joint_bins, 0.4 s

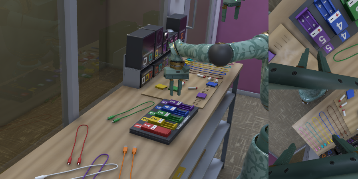R joints 140 38 -105 99 -99 117 -151, 479 -185 1110, 0 0 -100, 19 98 0, 110. L joints 112 79 -112 108 118 -104 20, 421 454 861, -10 12 -99, 67 74 2, 25. Torso joints 245. Base. Camera -379 1810 1555, 56 -73 -40, -78 -62 4

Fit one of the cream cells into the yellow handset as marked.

128 128 128 128 128 128 128 255 115 75 140 132 123 151 107 59 128 128 128 128
